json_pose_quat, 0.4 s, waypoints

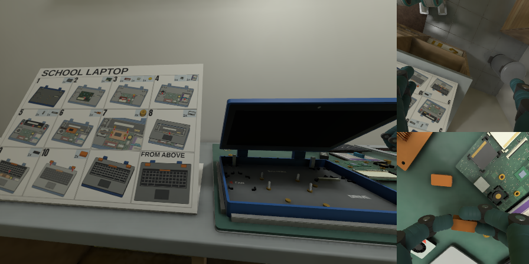R 339 -616 45, 0 0 -100, 90 44 -1, 15, tips 0 -20 129, 12 3 128, -12 21 131. L 366 343 241, 0 0 -100, 1 100 0, 126, tips 0 75 145, 12 -74 147, -12 -74 147. Base. Camera 188 -24 165, 95 -25 -18, -25 -97 0
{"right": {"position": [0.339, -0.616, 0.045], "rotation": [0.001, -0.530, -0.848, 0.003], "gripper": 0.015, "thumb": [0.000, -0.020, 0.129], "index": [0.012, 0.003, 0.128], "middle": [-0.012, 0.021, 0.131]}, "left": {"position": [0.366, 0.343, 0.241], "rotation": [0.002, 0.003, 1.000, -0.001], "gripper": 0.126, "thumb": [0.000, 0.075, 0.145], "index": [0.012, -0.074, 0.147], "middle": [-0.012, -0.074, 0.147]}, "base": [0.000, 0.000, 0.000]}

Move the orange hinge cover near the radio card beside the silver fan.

{"right": {"position": [0.304, -0.650, 0.018], "rotation": [0.001, -0.537, -0.843, 0.003], "gripper": 0.000, "thumb": [0.000, -0.015, 0.126], "middle": [-0.012, 0.013, 0.128]}}
